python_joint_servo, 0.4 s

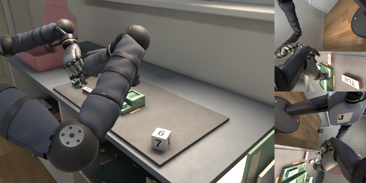R joints 46 55 -29 101 122 -97 -120, 452 -213 173, 34 59 -74, -87 50 0, 41, tips 15 8 124, 15 85 125, 6 44 74, -10 40 66, -21 39 60. L joints 63 25 -60 95 98 -72 -88, 492 -40 111, 34 -39 -86, 74 67 -2, 47, tips 15 -4 125, 15 -89 125, 6 -44 75, -10 -40 66, -21 -39 60. Torso joints 629. Camera 79 -845 487, 58 68 -44, 75 -66 -2
right.servo_j([0.799, 0.954, -0.507, 1.766, 2.130, -1.688, -2.102])
right.gripper.move(0.041)
right.move_thumb(0.015, 0.008, 0.124)
right.move_index(0.015, 0.085, 0.125)
right.move_middle(0.006, 0.044, 0.074)
right.move_ring(-0.010, 0.040, 0.066)
right.move_little(-0.021, 0.039, 0.060)
left.servo_j([1.092, 0.428, -1.054, 1.656, 1.709, -1.264, -1.535])
left.gripper.move(0.047)
left.move_thumb(0.015, -0.004, 0.125)
left.move_index(0.015, -0.089, 0.125)
left.move_middle(0.006, -0.044, 0.075)
left.move_ring(-0.010, -0.040, 0.066)
left.move_little(-0.021, -0.039, 0.060)
torso.move(0.629)

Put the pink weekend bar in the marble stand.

right.servo_j([0.804, 0.952, -0.508, 1.762, 2.133, -1.693, -2.098])
right.move_middle(0.006, 0.043, 0.073)
left.servo_j([1.104, 0.322, -1.072, 1.472, 1.818, -1.427, -1.882])
left.gripper.move(0.048)
left.move_little(-0.021, -0.039, 0.059)
